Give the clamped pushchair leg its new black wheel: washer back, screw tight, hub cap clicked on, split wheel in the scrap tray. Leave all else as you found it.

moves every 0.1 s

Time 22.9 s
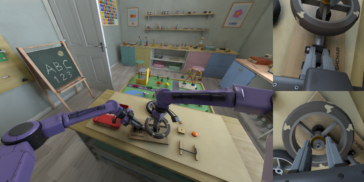C537 R528625332499600500422500437031e593543287 L500636336572568489484501401015e395584292

R500501502500564500500
R500501502499564500500e483478493
R501501501499564500500
R501501502499564500500e480479491
R500501502500564500500
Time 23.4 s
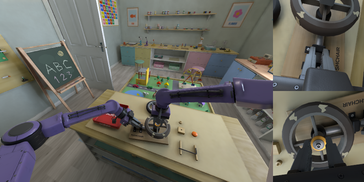C537 R528625332500600500405500530031e585532284 L500636336572568489484501401015e395584292

R500501502500564500500e476479490
R500501502500564500500
R500501501500564500500e473481490
R500501501500564500500
R500501501500560501500
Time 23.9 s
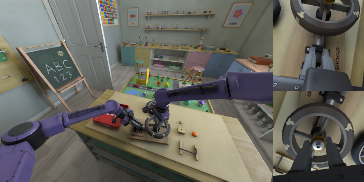C537 R528625332500600500472500596031e573523279 L500636336572568489484501401015e395584292

R500501502500542501500
R500501502500521500500
hold
R501501502499501500469
hold
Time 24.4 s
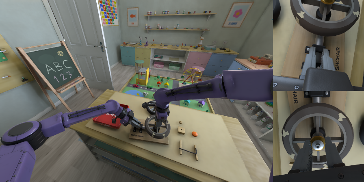C537 R528625332500600500500500600022e567520277 L500636336572568489484501401015e395584292

hold
hold
R500501502500496500500
R500501502500477500500e514506505
R500501502500456500500
R500501502500442500500e532517511
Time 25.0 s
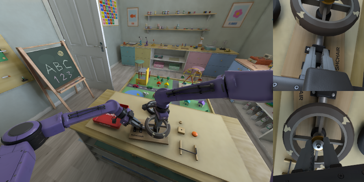C537 R528625332500600500477500597022e571522278 L500636336572568489484501401015e395584292

R500501502500437500500
R500501502500436500500e531522511
R500501502500436500500
R500501502500436500500e527524510
R500501502500436500500
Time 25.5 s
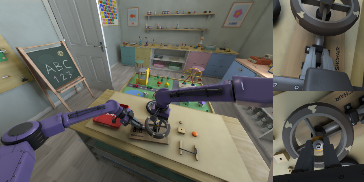C537 R528625332500600500406500535022e583531283 L500636336572568489484501401015e395584292

R500501502500436500500e523524509
R500501502500436500500
R500501502500437500500e519524508
R500501502500437500500
R500501502500436500500
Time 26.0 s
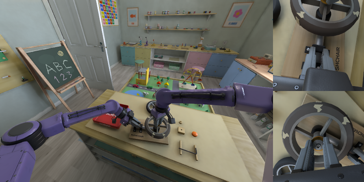C537 R528625332500600500419500442022e592541286 L500636336572568489484501401015e395584292

R500501502500436500500e513522506
R500501502500436500500
R500501502500436500500
R500501502500436500500e510521504
R500501502500436500500
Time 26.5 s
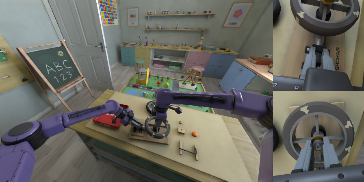C537 R528625332500600500504500400022e597550289 L500636336572568489484501401015e395584292

R500501502500436500500
R500501503500436500500e506519504
R500501503500436500500
R500501503500436500500
R500501503500436500500e505518503
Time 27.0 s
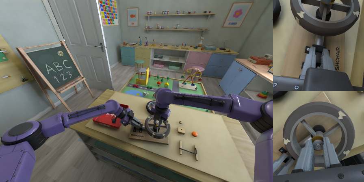C537 R528625332500600500585500448022e600558290 L500636336572568489484501401015e395584292

R500501503500436500500
R500501503500436500500
R500501503501436500500e503517502
R500501503501436500500
R500501503500436500500
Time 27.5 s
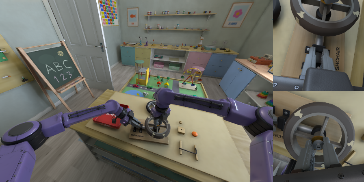C537 R528624332500600500591500542022e601566292 L500636336572568489484501401015e395584293

R500501503500436500500e502517502
R500501503501436500500
R500501503501436500500
R500501503501439500500e500516502
R500501503500457500500
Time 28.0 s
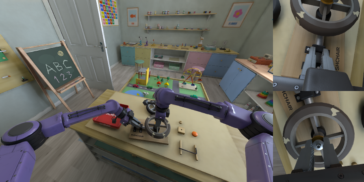C537 R528624332500600500516500599022e602573292 L500636336572568489484501401015e395584292

hold
hold
hold
hold
R500501503501500500510
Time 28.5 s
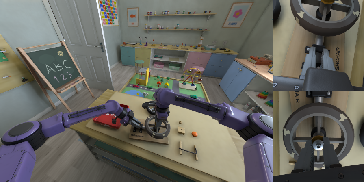C537 R528625332500600500497500600022e602575293 L500636337572568489484501401015e395584293

R500501503501500500509
hold
hold
R500501500499512500500
R500501501499533500500
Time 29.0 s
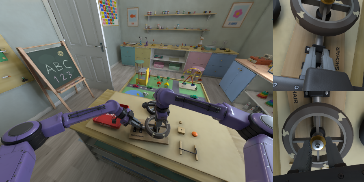C537 R528625332500600500504500600031e602574292 L500636336572568489484501401015e395584292

R500501501499552500500e501488498
R500501501500561500500
R500501501500564500500
R500501502500564500500e499485498
R500501502500564501500
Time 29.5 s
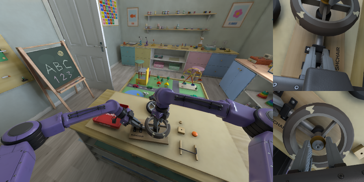C537 R528624332500600500583500556031e602567292 L500636336572568489484501401015e395584292

R500501502500564501500
R500500501499564500500e498484498
R499500501499564500500
R500501501499564500500
R500501502500564500500e497484497
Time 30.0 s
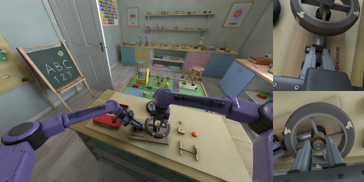C537 R528625332500600500592500462031e600561291 L500636336572568489484501401015e395584292

R500501502500564500500
R500501501500564500500
R500501501500564500500e495483496
R500501501499564500500
R500501502499564501500
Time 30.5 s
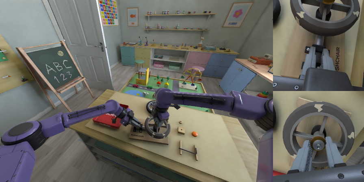C537 R528625332500600500519500402031e598553289 L500636336572568489484501401015e395584292

R500500502500564500500e492481496
R500500502500564500500
R500501501499564500500
R500501502499564501500e489479494
R500501501500564501500e489480494
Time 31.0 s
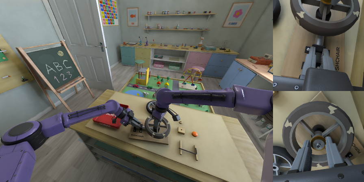C537 R528625332500600500429500430031e594544287 L500636336572568489484501401015e395584292

R500501502500564500500
R500501501499564500500e484478493
R500501502499564500500
R501501501499564500500e482479492
R501500502500564500500
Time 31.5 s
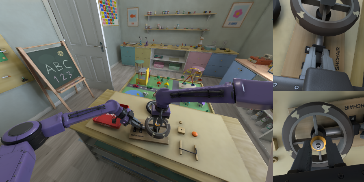C537 R528625332500600500402500521031e586534284 L500636336572568489484501401015e395584292

R500500501500564500500e478479491
R500501502500564500500
R500501501500564500500
R500501502500564500500e471480489
R500501502500564501500
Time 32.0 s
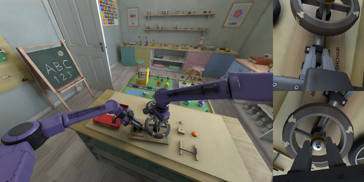C537 R528625332500600501464500593031e574524279 L500636336572568489484501401015e395584292

R500501502500552501500
R500501502500531500500
hold
hold
R501501501499500500469
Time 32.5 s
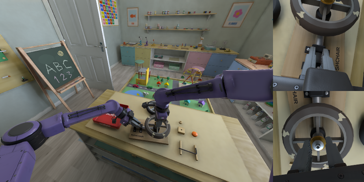C537 R528625332500600501500499600031e567520277 L500636336572568489484501401015e395584292

hold
hold
hold
R500501502500488500500
R500501502500467500500e520509506
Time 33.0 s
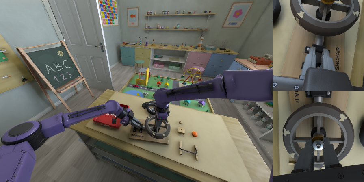C537 R528625332500600500492500600022e568521277 L500636336572568489484501401015e395584292

R500501502500448500500
R500501502500439500500e533519511
R500501502500436500500
R500501502500436500500e531523511
R500501502500436500500
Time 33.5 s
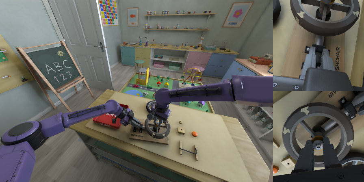C537 R528625332500600500415500553022e580528282 L500636336572568489484501401015e395584292

R500501502500436500500
R500501502500436500500e523524509
R500501502500436500500
R500501502500436500500e520525508
R500500502500436500500
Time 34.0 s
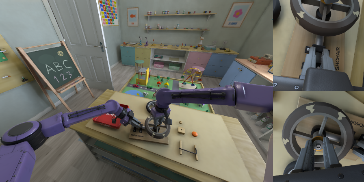C537 R528625332500600500409500458022e590539285 L500636336572568489484501401015e395584292

R500500502500436500500e515523507
R500501502500436500500
R500501502500436500500e512522506
R500500502500436500500
R500500502500436500500e509521505
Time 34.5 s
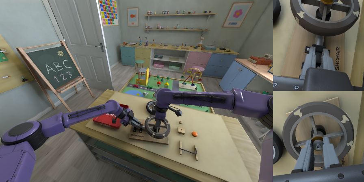C537 R528625332500600500484500401022e596548288 L500636336572568489484501401015e395584292

R500500502500436500500
R500500502501436500500e507520504
R500500502501436500500
R500500502501436500500e506518503
R500500502501436500500
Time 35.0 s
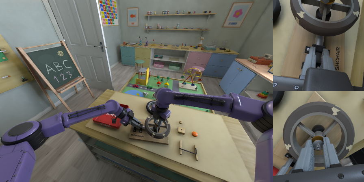C537 R528625332500600500574500432022e599557290 L500636336572568489484501401015e395584292

R500500502501436500500e505519503
R500500502501436500500
R500500502500436500500
R500500502500436500500e504517502
R500500502500436500500
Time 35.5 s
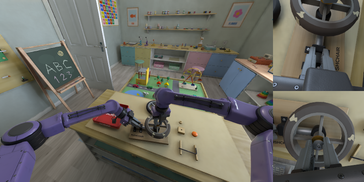C537 R528624332500600500597500524022e601564291 L500636336572568489484501401015e395584292

R500500502500436500500
R500500502500436500500e502517502
R500500502500436500500
R500500502500436500500
R500500502500436500500
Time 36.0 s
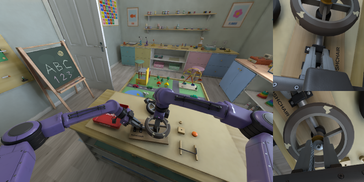C537 R528624332500600500534500594022e602571292 L500636336572568489484501401015e395584292

R500500502500447500500e501514501
R500500502500468500500
hold
hold
hold
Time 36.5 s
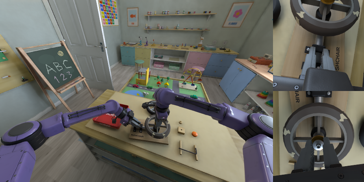C537 R528624332500600500496500600022e602575293 L500636336572568489484501401015e395584292

R500501502500500500510
R500501502500501500509
R500501502
hold
R500501501500504500500
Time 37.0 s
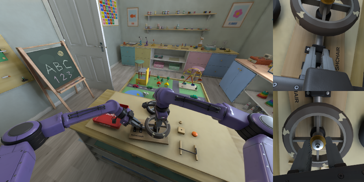C537 R528624332500600500497500600031e602575292 L500636336572568489484501401015e395584292

R500501501500522500500
R500501501500542500500
R499501501500557501500e500485498
R499501501500563501500
R500500502500564501500e499486498
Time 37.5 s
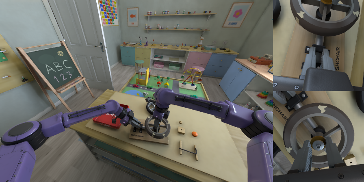C537 R528624332500600501563500578031e602570292 L500636336572568489484501401015e395584292

R500500502499564500500
R500501502499564500500e499486498
R500501501499564500500
R500501501500564500500
R500500501500564500500e498485497
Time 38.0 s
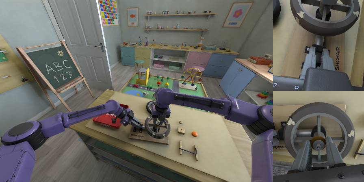C537 R528624332500600500600500491031e601563291 L500636336572568489484501401015e395584292

R500501502500564500500
R500501502499564500500
R500501502499564500500e496483497
R500500501500564500500
R500501501500564500500
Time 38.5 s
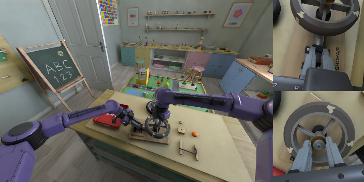C537 R528624332500600500547500412031e599555290 L500636336572568489484501401015e395584292

R501501501500564500500e494482496
R500501502500564501500
R500501502499564501500e493483496
R500501501499564500500
R500501501499564500500e489480495
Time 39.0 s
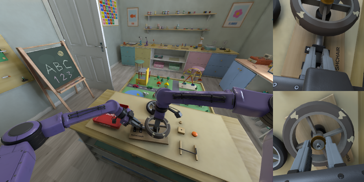C537 R528625332500600500453500412031e596547288 L500636336572568489484501401015e395584292

R500500502500564500500
R500501502500564500500e488480494
R501501502499564500500
R501501501499564500500e485479493
R500500501500564500500
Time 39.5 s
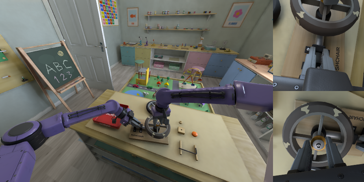C537 R528624332500600500400500491031e589537285 L500636336572568489484501401015e395584292

R500500501500564500500e481478491
R500501502500564500500
R500501502500564501500
R500501502500564501500e474478490
R500500502500564500500
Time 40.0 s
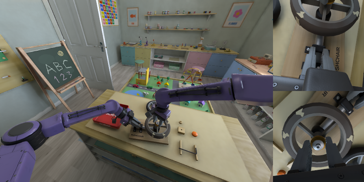C537 R528624332500600501438499578031e579527281 L500636336572568489484501401015e395584292

R500501502499564500500e472482490
R500501502499560500500
R500501502500542501500
R501501502500521500500
R501501501
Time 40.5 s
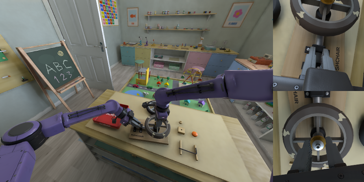C537 R528624332500600500500500600031e568521277 L500636336572568489484501401015e395584292

R500501501500501500469
hold
hold
hold
R500501502500496500500
R500501502500477500500e514507505
